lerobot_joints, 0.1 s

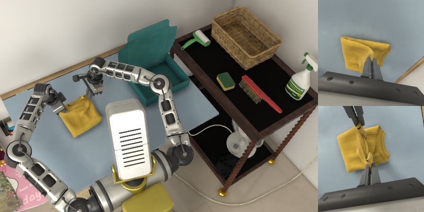R joints 116 16 -116 64 -49 73 -52, 555 -49 104, 6 29 -96, 100 2 7, 5. L joints 113 24 -109 70 -57 74 -48, 548 81 99, 7 -29 -95, 100 2 7, 4. Torso joints 218. Base. Camera -394 256 1460, 45 -35 -82, -53 -85 7
{"right_j1.pos": 116.4, "right_j2.pos": 15.9, "right_j3.pos": -116.0, "right_j4.pos": 64.3, "right_j5.pos": -48.8, "right_j6.pos": 72.5, "right_j7.pos": -52.3, "right_grip.pos": 4, "left_j1.pos": 113.1, "left_j2.pos": 23.8, "left_j3.pos": -108.9, "left_j4.pos": 70.5, "left_j5.pos": -57.3, "left_j6.pos": 74.3, "left_j7.pos": -48.2, "left_grip.pos": 4, "t1.pos": 218.3, "forward.pos": 0.0, "left.pos": 0.0, "turn_left.pos": 0.0}

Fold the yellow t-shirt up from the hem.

{"right_j1.pos": 113.9, "right_j2.pos": 14.5, "right_j3.pos": -116.1, "right_j4.pos": 61.0, "right_j5.pos": -49.4, "right_j6.pos": 71.9, "right_j7.pos": -54.0, "right_grip.pos": 0, "left_j1.pos": 110.8, "left_j2.pos": 22.5, "left_j3.pos": -109.1, "left_j4.pos": 67.4, "left_j5.pos": -57.9, "left_j6.pos": 73.5, "left_j7.pos": -50.1, "left_grip.pos": 0, "t1.pos": 218.3, "forward.pos": 0.0, "left.pos": 0.0, "turn_left.pos": 0.0}
